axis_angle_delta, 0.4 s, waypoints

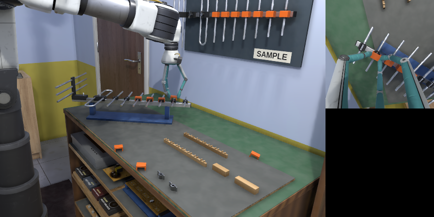R 656 -13 130, 0 -1 -100, -72 69 -1, 18, tips 0 -34 201, 5 3 198, -4 3 199. Base. Camera -85 -903 453, 59 75 -32, 79 -61 2

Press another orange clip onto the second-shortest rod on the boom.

position: 0.0 0.0 -2.2; rotation: 0.57 0.45 -0.69 0.8; gripper: 1.6; thumb: 0.0 2.6 -0.6; index: -1.3 -2.0 -1.0; middle: 1.3 -2.0 -0.9
base: 0.0 0.0 0.0
